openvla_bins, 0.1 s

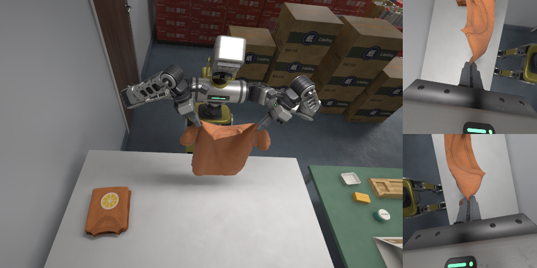R -13 -41 795, 39 69 60, 4 64 -77, 4. L 231 -28 816, -55 65 53, -3 -64 76, 3. Base. Camera 1892, 10 -61 -78

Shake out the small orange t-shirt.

129 124 122 128 128 128 12 128 123 123 128 128 128 12 128 128 128
